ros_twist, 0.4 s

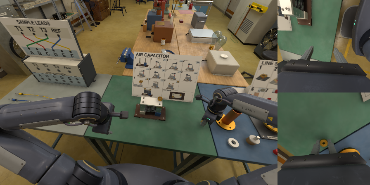R 430 -308 32, 0 0 -100, 85 -52 0, 25. L 289 168 153, 30 -4 -95, -95 0 -30, 70. Base. Camera 51 11 629, 68 10 -73, 14 -99 0

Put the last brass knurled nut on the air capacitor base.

right_twist: {linear: {x: -0.025, y: 0.182, z: 0.118}, angular: {x: 0.00, y: -0.01, z: 1.36}}
right_gripper: {position: 0.013}
left_twist: {linear: {x: 0.000, y: 0.001, z: 0.000}, angular: {x: 0.00, y: 0.00, z: 0.00}}
left_gripper: {position: 0.070}
cmd_vel: {linear: {x: 0.000, y: 0.000}, angular: {z: 0.000}}
